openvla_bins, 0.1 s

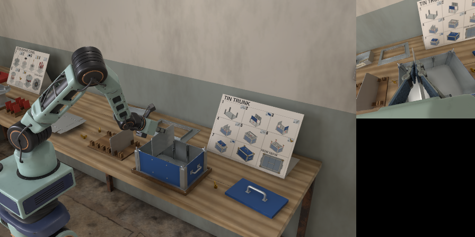R -67 57 1580, 49 20 85, 81 25 -53, 1. Base. Camera 972, -3 -89 -45

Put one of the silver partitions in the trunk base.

128 139 134 128 128 128 0 128 128 128
